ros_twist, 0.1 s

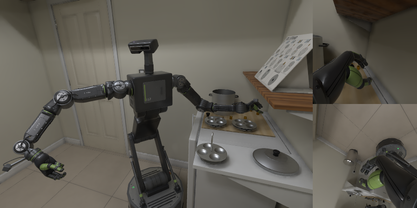R 300 -591 914, 64 77 -3, -12 6 -99, 17, tips 15 31 124, 24 62 125, 6 63 126, -10 40 66, -22 39 59. L 348 764 975, 36 76 -54, 67 -61 -42, 38, tips 15 -20 124, 24 -74 125, 6 -74 126, -10 -40 67, -21 -39 60. Base. Camera 1035 -405 1450, -86 38 -34, 42 91 -4

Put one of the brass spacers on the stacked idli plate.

right_twist: {linear: {x: 0.000, y: 0.000, z: 0.000}, angular: {x: 0.00, y: 0.00, z: 0.00}}
right_gripper: {position: 0.017}
right_thumb: {thumb_x: 0.000, thumb_y: 0.000, thumb_z: 0.000}
right_index: {index_x: 0.000, index_y: 0.000, index_z: 0.000}
right_middle: {middle_x: 0.000, middle_y: 0.000, middle_z: 0.000}
right_ring: {ring_x: 0.000, ring_y: 0.000, ring_z: 0.000}
right_little: {little_x: 0.000, little_y: 0.000, little_z: 0.000}
left_twist: {linear: {x: -0.169, y: 0.209, z: -0.094}, angular: {x: -0.50, y: -0.53, z: 0.50}}
left_gripper: {position: 0.039}
left_thumb: {thumb_x: 0.000, thumb_y: 0.000, thumb_z: 0.000}
left_index: {index_x: 0.000, index_y: 0.000, index_z: 0.000}
left_middle: {middle_x: 0.000, middle_y: 0.000, middle_z: 0.000}
left_ring: {ring_x: 0.000, ring_y: 0.000, ring_z: 0.000}
left_little: {little_x: 0.000, little_y: 0.000, little_z: 0.000}
cmd_vel: {linear: {x: 0.000, y: 0.000}, angular: {z: 0.00}}
